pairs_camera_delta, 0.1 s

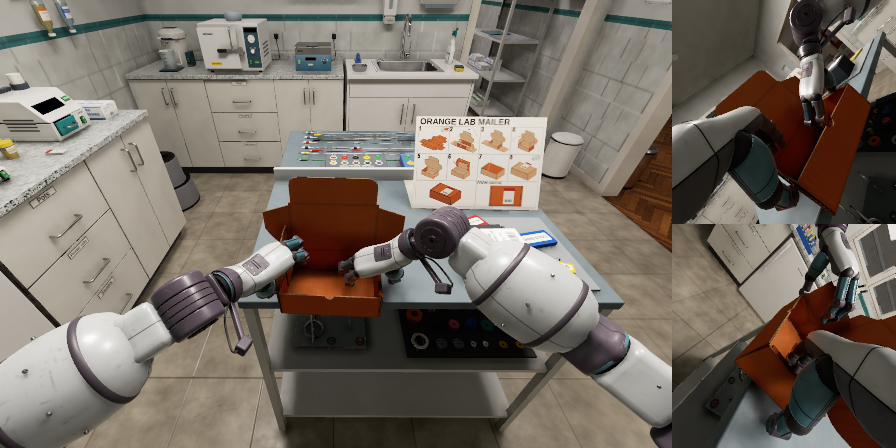R 88 137 764, 3 47 88, -100 0 3, 81, tips 21 7 153, 30 109 155, 5 108 154. L -111 113 693, 11 29 95, -62 77 -16, 68, tips 20 -14 153, 30 -103 155, 6 -103 154. Base. Head 0 38. Camera 1456, 0 -79 -62

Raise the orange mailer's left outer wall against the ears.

R: position x=+1 y=+7 z=+4 rotation rx=-0.2 ry=+0.8 rz=-1.5 grip=-1 thumb thumb_x=+0 thumb_y=+0 thumb_z=+0 index index_x=+4 index_y=+0 index_z=+0 middle middle_x=+0 middle_y=+0 middle_z=+0 | L: position x=-25 y=+8 z=-8 rotation rx=+3.0 ry=-1.9 rz=-0.8 grip=-1 thumb thumb_x=+2 thumb_y=+0 thumb_z=+0 index index_x=+0 index_y=+1 index_z=+0 middle middle_x=+0 middle_y=+0 middle_z=+0 | base forward=+0 left=+0 turn_left=+0.0
